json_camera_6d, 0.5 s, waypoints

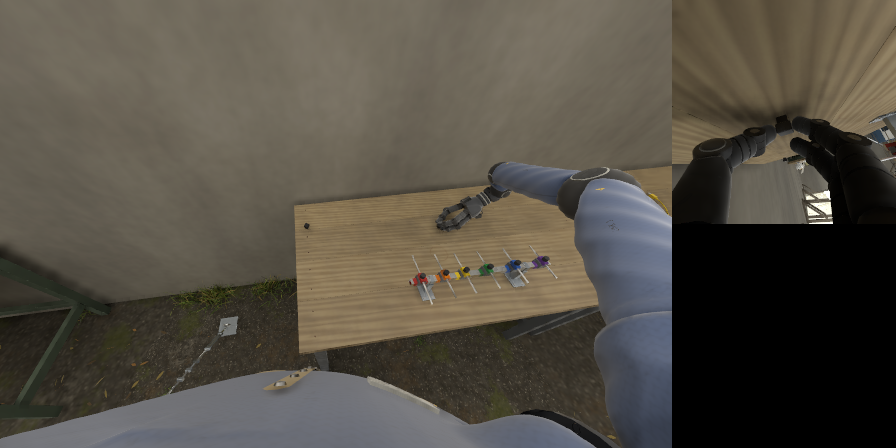R 493 -6 1043, -75 53 40, -5 56 -83, 18, tips 0 -21 176, 15 19 178, -15 19 178. Base. Camera 829, -1 -64 -77
{"arm": {"position": [0.493, -0.006, 1.043], "rotation": [0.664, 0.638, 0.389, -0.050, 0.557, -0.829], "gripper": 0.018, "thumb": [0.000, -0.021, 0.176], "index": [0.015, 0.019, 0.178], "middle": [-0.015, 0.019, 0.178]}, "base": [0.000, 0.000, 0.000]}

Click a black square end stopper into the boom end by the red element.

{"arm": {"position": [0.493, -0.006, 1.043], "rotation": [0.664, 0.638, 0.389, -0.051, 0.558, -0.828], "gripper": 0.014, "thumb": [0.000, -0.021, 0.176], "index": [0.015, 0.020, 0.178], "middle": [-0.015, 0.010, 0.178]}, "base": [0.000, 0.000, 0.000]}
